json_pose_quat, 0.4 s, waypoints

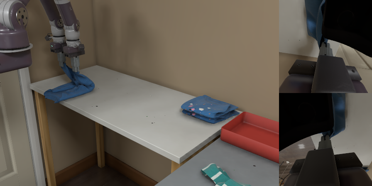R 458 24 139, 1 0 -100, 100 0 1, 3. L 459 147 141, 1 0 -100, -100 0 -1, 3. Base. Camera -396 -1234 624, 67 64 -38, 69 -73 0
{"right": {"position": [0.458, 0.024, 0.139], "rotation": [0.002, 0.705, 0.709, 0.004], "gripper": 0.003}, "left": {"position": [0.459, 0.147, 0.141], "rotation": [0.005, -0.707, 0.707, -0.004], "gripper": 0.003}, "base": [0.000, 0.000, 0.000]}

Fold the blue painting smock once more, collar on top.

{"right": {"position": [0.441, 0.023, 0.137], "rotation": [0.010, 0.705, 0.708, 0.031], "gripper": 0.000}, "left": {"position": [0.443, 0.147, 0.138], "rotation": [0.021, -0.707, 0.706, -0.024], "gripper": 0.002}}
